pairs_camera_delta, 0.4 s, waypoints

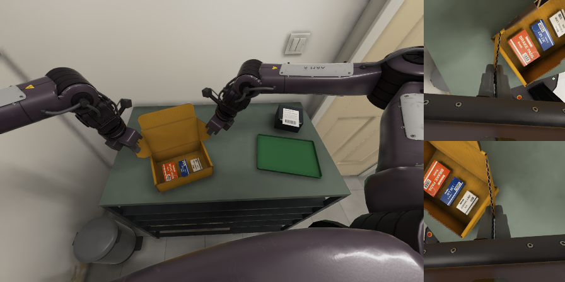R -5 -39 665, -37 42 83, 49 -67 56, 2. L -269 28 600, 9 48 87, 94 26 -24, 2. Base. Head -16 52. Camera 667, 0 -61 -79

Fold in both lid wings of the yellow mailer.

R: position x=-11 y=+13 z=-9 rotation rx=+0.9 ry=+11.5 rz=+13.6 grip=-2 | L: position x=+16 y=+3 z=-2 rotation rx=+0.1 ry=-11.9 rz=-13.9 grip=-2 | base forward=+0 left=+0 turn_left=+0.0
